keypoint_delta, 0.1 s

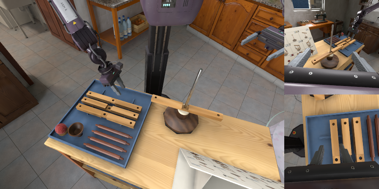R -104 553 489, 39 91 -14, -34 1 -94, 40. L 471 329 518, -87 26 -41, -43 0 90, 110. Base. Camera 690, 1 77 64, 100 -1 0

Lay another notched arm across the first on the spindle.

R445523514499500501499500501 L500500500 B500500500
